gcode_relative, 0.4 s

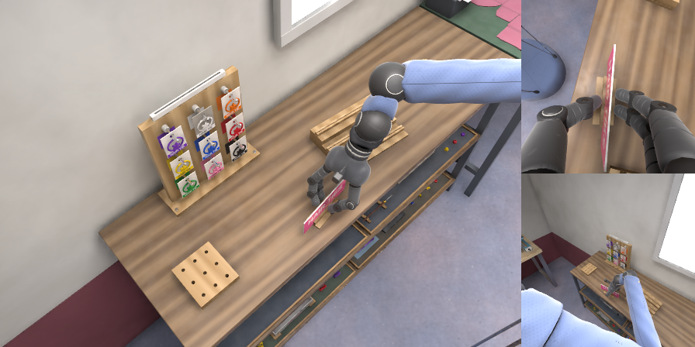R 597 -232 52, 14 37 -92, 99 -4 14, 21, tips 0 -22 177, 15 21 178, -15 21 178. Base. Camera 340 300 1069, 37 -41 -83, -79 -61 -5

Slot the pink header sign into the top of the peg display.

G91 G1 X0.0 Y0.0 Z0.0 A0.0 B0.0 C0.0 S9.1
M100 (thumb) 0.0 5.6 0.3
M100 (index) 0.0 -7.7 0.1
M100 (middle) 0.0 -4.9 0.0
